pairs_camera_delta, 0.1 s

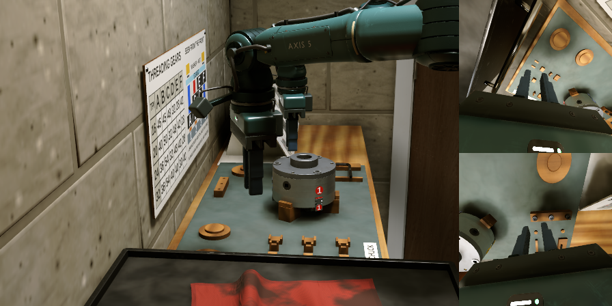R 142 -21 1430, 3 95 30, -3 -30 95, 24. L 37 48 982, 3 96 29, -20 -28 94, 21. Base. Camera 505, -3 -95 -30

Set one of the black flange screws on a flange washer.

R: position x=+1 y=+23 z=+7 rotation rx=+0.1 ry=-0.2 rz=+0.1 | L: position x=+0 y=+0 z=+0 | base forward=+0 left=+0 turn_left=+0.0
